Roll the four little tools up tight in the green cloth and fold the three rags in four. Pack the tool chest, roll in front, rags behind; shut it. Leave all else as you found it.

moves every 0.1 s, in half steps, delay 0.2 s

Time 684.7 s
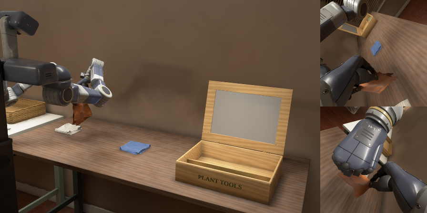C514 R381613747506599511411500545000t515540626i517553626m506545563r490543556l478542551e422592664 L371619728513596526411500545000t515458626i516443627m506455563r490457556l478458551e280608712

B498433499
B498431499
B498429500
B499428500
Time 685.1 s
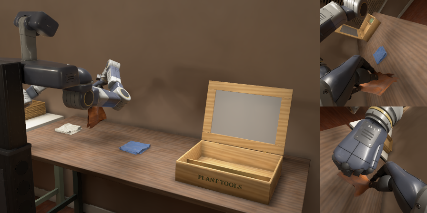C514 R410614732506599511411500545000t515540626i517553626m506545563r490543556l478542551e447592651 L400619713513596526411500545000t515458626i516443627m506455563r490457556l478458551e305608699

B499426500
B499426500
B498425500
B498425499
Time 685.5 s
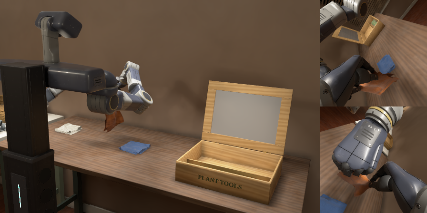C514 R438613717506599511411500545000t515540626i517553626m506545563r490543556l478542551e475592636 L428619698513596526411500545000t515458626i516443627m506455563r490457556l478458551e333608684

B498426499
B498427500
B499427500
B499428500
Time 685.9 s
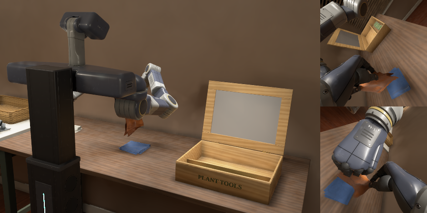C514 R464613704506599511411500546000t515540626i517553626m506545563r490543556l478542551e504592621 L454618685513596526411500545000t515458626i516443627m506455563r490457556l478458551e362608669

B499430499
B498432500
B498434500
B498436500
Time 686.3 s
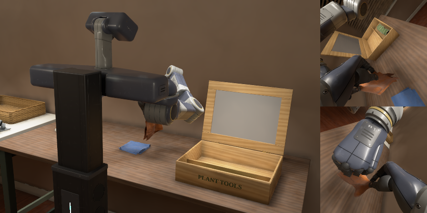C514 R495614688506599511411500546000t515540626i517553626m506545563r490543556l478542551e532592606 L485619669513596526411500545000t515458626i516443627m506455563r490457556l478458551e390608654

L499498499 B499439499
B499442500
B499446500
B499449500
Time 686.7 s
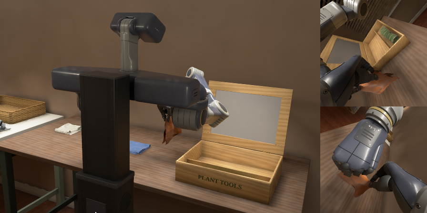C514 R519613674506599511411500546000t515540626i517553626m506545563r490543556l478542551e557592593 L510618655513596526411500545000t515458626i516443627m506455563r490457556l478458551e415608641

B499453499
B499457500
B499461500
B499465500
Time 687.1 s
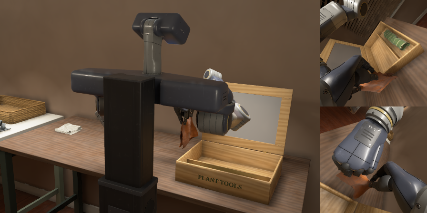C514 R539613664506599511411500546000t515540626i517553626m506545563r490543556l478542551e577592583 L529618645513596526411500545000t515458626i516443627m506455563r490457556l478458551e435608631

B500469500
B500474500
B500479500
B499484500
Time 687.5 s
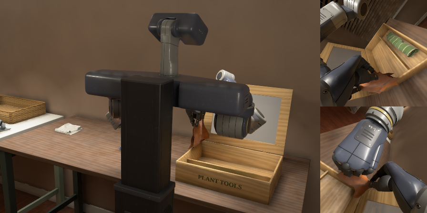C514 R552613657506599511411500546000t515540626i517553626m506545563r490543556l478542551e591592575 L542618638513596526411500545000t515458626i516443627m506455563r490457556l478458551e449608623

B499489500
B500494500
hold
hold
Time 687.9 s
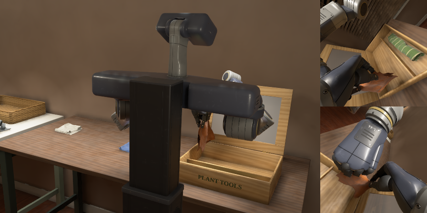C514 R558613654506599511411500546000t515540626i517553626m506545563r490543556l478542551e597592572 L548618635513596526411500545000t515458626i516443627m506455563r490457556l478458551e456608620

hold
hold
hold
hold
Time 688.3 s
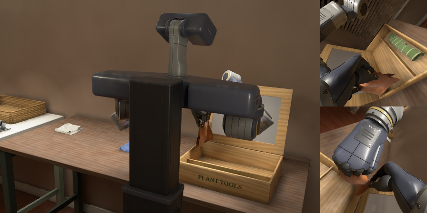C514 R557614655506599511411500546000t515540626i517553626m506545563r490543556l478542551e598592572 L548619636513596526411500545000t515458626i516443627m506455563r490457556l478458551e456608620

hold
hold
hold
hold
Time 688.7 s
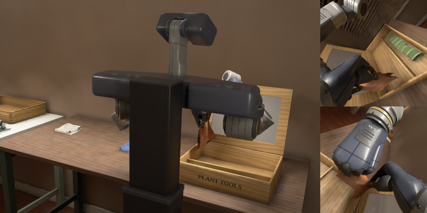C514 R557613655506599511411500546000t515540626i517553626m506545563r490543556l478542551e598592572 L548618636513596526411500545000t515458626i516443627m506455563r490457556l478458551e456608620

hold
hold
R498504496 L498504496
R497512497 L497510497
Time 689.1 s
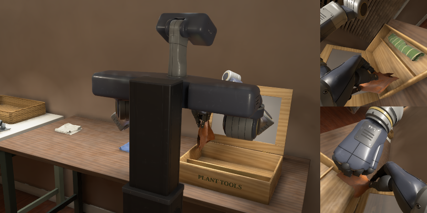C514 R557613655506599511411500546000t515540626i517553626m506545563r490543556l478542551e598592572 L548618636513596526411500545000t515458626i516443627m506455563r490457556l478458551e456608620

R494520497 L496516499
R493524496501500499500 L494522497
R493526496 L493526496
R494528497503500500500 L493526496
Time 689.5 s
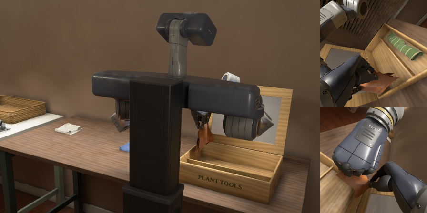C514 R556617655506599511411500546000t515540626i517553626m506545563r490543556l478542551e597593571 L547621636513596526411500545000t515458626i516443627m506455563r490457556l478458551e455609619

R493530496 L494526497
R493530496503498500500 L493526499
R493532499 L493528496
R493530499501500499500 L493528496
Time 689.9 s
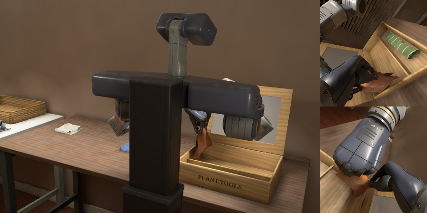C514 R555622655506599512411500546000t515540626i517553626m506545563r490543556l478542551e597598570 L546627636513596526411500545000t515458626i516443627m506455563r490457556l478458551e454613616

R494530497 L494526497
R497530494 L496526499
R500532494 L497528497
R503530497503500500500 L500528497e493510490
